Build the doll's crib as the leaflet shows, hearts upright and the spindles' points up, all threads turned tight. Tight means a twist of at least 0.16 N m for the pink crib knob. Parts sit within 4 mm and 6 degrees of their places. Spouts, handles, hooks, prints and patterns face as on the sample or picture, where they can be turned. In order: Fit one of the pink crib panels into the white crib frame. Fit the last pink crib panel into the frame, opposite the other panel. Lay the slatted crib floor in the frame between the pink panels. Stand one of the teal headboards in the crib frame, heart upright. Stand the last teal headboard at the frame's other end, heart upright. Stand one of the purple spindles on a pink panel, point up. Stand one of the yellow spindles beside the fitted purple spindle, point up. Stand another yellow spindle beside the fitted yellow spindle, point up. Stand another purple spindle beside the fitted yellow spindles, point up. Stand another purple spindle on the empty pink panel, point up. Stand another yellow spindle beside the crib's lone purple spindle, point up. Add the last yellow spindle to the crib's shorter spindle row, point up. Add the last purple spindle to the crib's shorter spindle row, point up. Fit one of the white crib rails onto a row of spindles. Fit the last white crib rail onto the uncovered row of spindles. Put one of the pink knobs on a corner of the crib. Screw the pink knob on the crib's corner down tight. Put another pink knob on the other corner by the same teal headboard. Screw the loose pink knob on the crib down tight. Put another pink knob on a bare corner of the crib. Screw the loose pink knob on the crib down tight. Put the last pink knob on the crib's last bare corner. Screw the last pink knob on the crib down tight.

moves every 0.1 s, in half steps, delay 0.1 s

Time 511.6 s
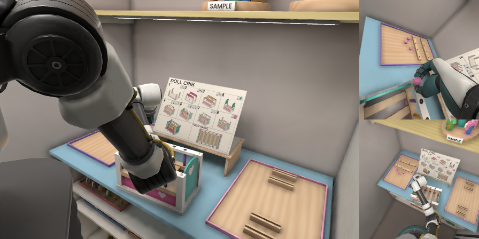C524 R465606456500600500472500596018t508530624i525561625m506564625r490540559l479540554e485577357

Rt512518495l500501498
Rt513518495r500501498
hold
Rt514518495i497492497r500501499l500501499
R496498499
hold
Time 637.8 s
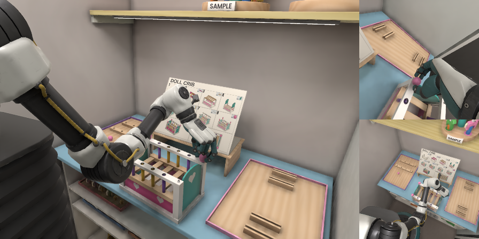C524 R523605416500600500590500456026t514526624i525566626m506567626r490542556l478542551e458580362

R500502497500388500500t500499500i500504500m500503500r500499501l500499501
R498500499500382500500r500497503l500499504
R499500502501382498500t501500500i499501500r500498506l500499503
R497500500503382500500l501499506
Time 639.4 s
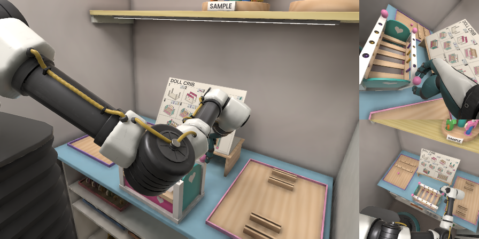C524 R524605415501600500438500578030t515524624i524569626m506570626r490540566l479539560e491555337

R496500502500410500500
R496500502499452502500
hold
R498502496498498499500
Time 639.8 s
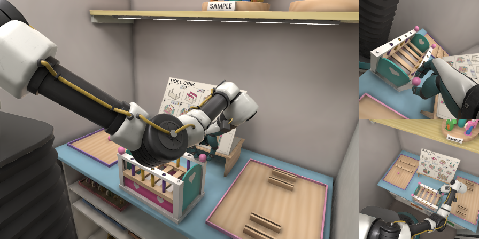C524 R523605415499600500412499547030t515524624i524569626m506570626r490540566l479539560e490557353

hold
hold
R499500502498502499500t500504501i500494500m500494500
R499500502500504500500
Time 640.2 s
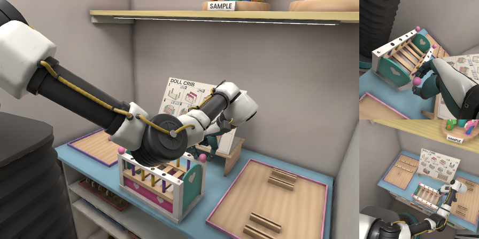C524 R523605415500600500412500547029t515525624i524568626m506569626r490540566l479539560e489557353

R497500500500506500500t500505500i500494500m500494500
R498500499500508500500t500506500i500494500m501494500
R498500499500512500500t500501499i500499499m501494499
R498502499500520500500t500504499i499497499m500498499
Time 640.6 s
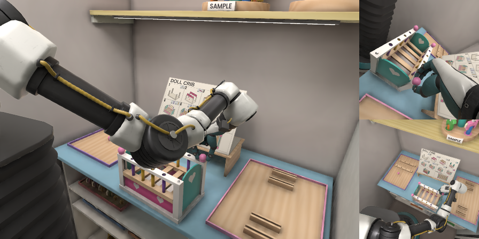C524 R523605415500600500414500552021t515527625i524563626m507563626r490540566l479539560e490557351

R500504497498554499500t501509497i499495498m499496497r500501499l500500499
R500502497498590499500t502515496i499493498m499494497r500500497l501500497
R500500497501602498500i499492498
R498500499501596498500r500500497
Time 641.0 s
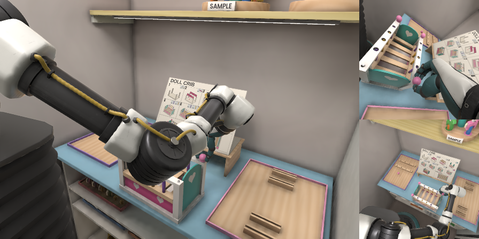C524 R524605415501600499449501586019t515530624i524563626m506563626r490540563l479539557e491554332

R498502499500590500500m500493497r500500497l501500498
R497502500502586501500i498491497m500492497l500500498
R497500500503584500500r500500497l500500498
R497500500501582498500t502512497r500500497l500500498
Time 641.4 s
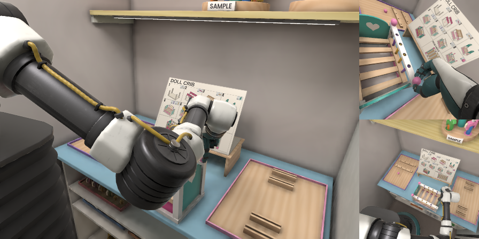C524 R523605415500600499504501600019t515530624i524563626m506563626r490540561l479539555e491551319

R497500500501584498500
R497500500501588498500r500501497l500501498
R497500500500596500500
R499500502498608499500
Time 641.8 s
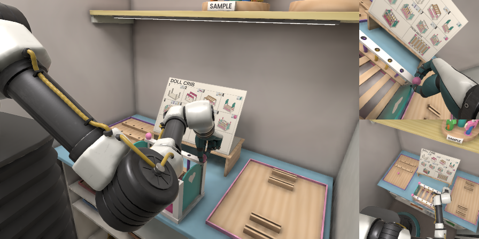C524 R523605415499600500559500581019t515530624i524563626m506563626r490541557l479540553e481562319

R499500502498616499500m500493497r499501499l500501499
R497500500498620499500
R497500500498622499500
R497500500498620499500r500502499l500501499
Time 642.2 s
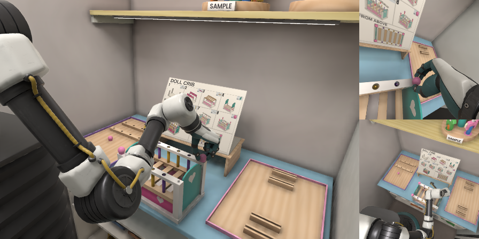C524 R523605415499600501599501517019t515529625i524563625m506562625r490541557l478541552e463580341

R497500500498620499500
R499500502497620500500
R497500503496590499500
R496498502497546497500
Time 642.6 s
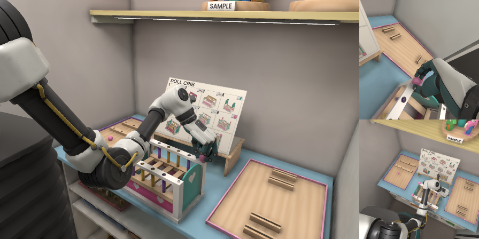C524 R523605415500600500584501445019t514529624i524562625m506562625r490543556l478542551e458579365

R497500500498512499500
hold
hold
R497500500500496500500t502509498i499496499m500496499
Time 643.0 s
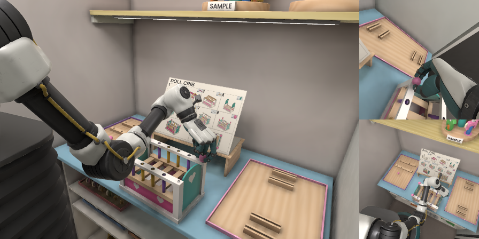C524 R523605415500600500581500441019t515529624i524562625m506562625r490543556l478542551e458579366

R497500500500494500500t500502500i500499500m500499500
R497500500500488500500t500498500i500501500m500501500
R498500499500478500500t500496500i500503500m500503500
R498502499500446500500t500495499i500506499m500506499r500499501l500500501
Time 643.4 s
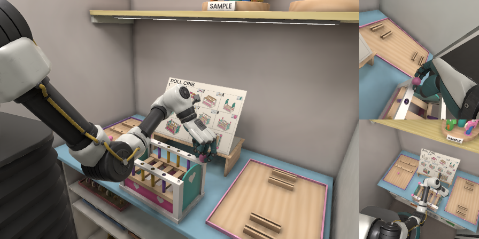C524 R523605415500600500585500448023t515527625i524564626m506564626r490543556l478542551e458579364

R500502500500410500500i500506500m500506500r500498504l501498503
R498502499500388500500t500499500i500504500m500504500l501497504
R498500499501382498500i500501500m500501500r500499507l500499503
R498500499501380498500r500499505l500499502
